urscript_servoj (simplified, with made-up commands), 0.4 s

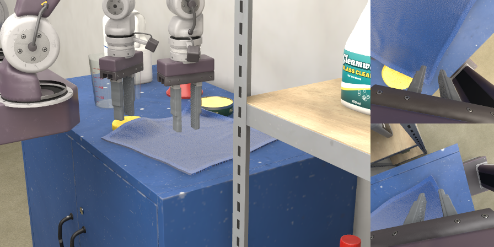R joints 13 24 123 0 34 -96, 363 -256 988, -1 0 -100, -99 12 1, 30. L joints -40 32 116 0 32 -22, 321 -34 961, 0 0 -100, -89 -46 0, 30. Torso joints 727. Camera -282 -1331 1425, 48 81 -33, 86 -52 -2
right: servoj([0.2218, 0.4164, 2.1469, 0.0010, 0.5853, -1.6728])
right: rq_move(185)
left: servoj([-0.7037, 0.5620, 2.0208, -0.0002, 0.5609, -0.3915])
left: rq_move(186)
set_torso([0.727])

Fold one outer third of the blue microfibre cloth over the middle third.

right: servoj([0.2060, 0.5820, 2.2309, 0.0052, 0.3268, -1.9821])
left: servoj([-0.7401, 0.6595, 2.0498, 0.0131, 0.4338, -0.6126])
